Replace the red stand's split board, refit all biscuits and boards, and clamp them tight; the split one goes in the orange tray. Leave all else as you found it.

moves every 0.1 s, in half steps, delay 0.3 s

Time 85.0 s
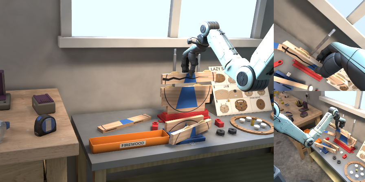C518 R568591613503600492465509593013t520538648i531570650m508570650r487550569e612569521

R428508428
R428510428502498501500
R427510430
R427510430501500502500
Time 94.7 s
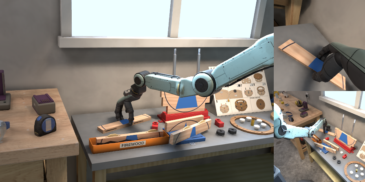C518 R492654600508599489437514576062t519516649i531597650m509597650r487549580e573578530

R500500500502500501500t500501499i499500499m499500499r500500499
R502498499507500504500t501506499i499499499m499499499r500500497
R506496495512500510500t501510498i499497499m500497498r500500496
R507496492518500516500
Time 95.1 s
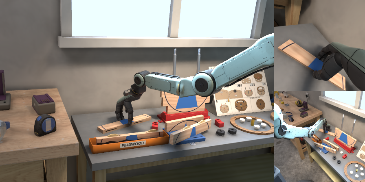C518 R492654600508599489437514576047t519522649i531588650m509589650r487549580e573578530

R507494490523500520500t500509499i500494500m500494499r500500497
R510494488525500520500t500508499r500500497
R510496488527500523500r500500497
R510498488528500523500r500501497
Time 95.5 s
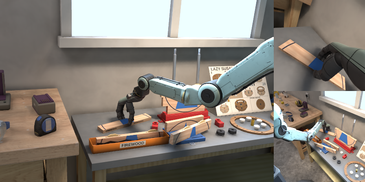C518 R492654600499600500436499577046t520524648i530589650m508589649r487549576e579587524

R510500488528500523500r500501497
R510500488527500523500
R510502488525500520500r500501497
R510504488523500520500
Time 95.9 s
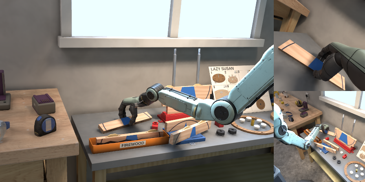C518 R494652598483596521438473574045t520524648i531588650m508588650r487549572e590599512

R509504490522500517500
R508504494519500514500r499501499
R506508494513500512500t500508499i500494499m500494499
R502508494508500507500t500505499i500495499m500496499r500501500
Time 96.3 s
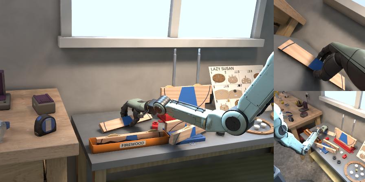C518 R495651596468587538444451567044t520525648i531588650m508588650r487550568e599606504

Rt501505499m500496499
R499510502t501506499i499495499m500495499
R499510502498500499500
hold
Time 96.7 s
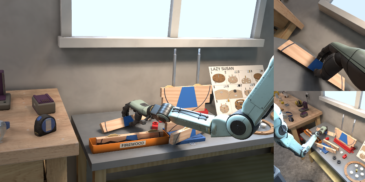C518 R496650595462581545448441562037t519530647i531585650m508586649r486551568e603608500

hold
R502510499t501504499i500496499m500496499
R506512495t500501500i500499500m500499500
R506510494t500499500i500501500m500501500
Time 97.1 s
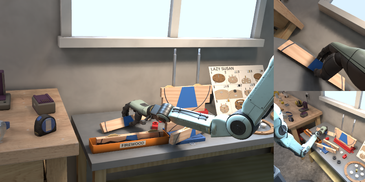C518 R496650595462581545448441562036t519530647i530585650m508585649r486552568e603608501

R507508492
R509506490t500498500
R510504488t500498500i500499500m500499500
R510502486t500497500i500500499m500500499
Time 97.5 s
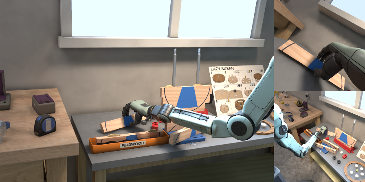C518 R497650594462580546448441562039t519530647i531588650m508588650r486552568e603608500

R510502486
R510504488
R510504488i500499500
R510504488m500499500
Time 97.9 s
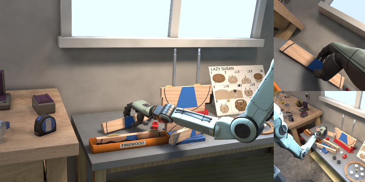C518 R499650592462580546448441562043t519528647i531589650m508589649r486552568e606609498

R510506488
R509508490
R507508492i499500501
R504506495m500498501
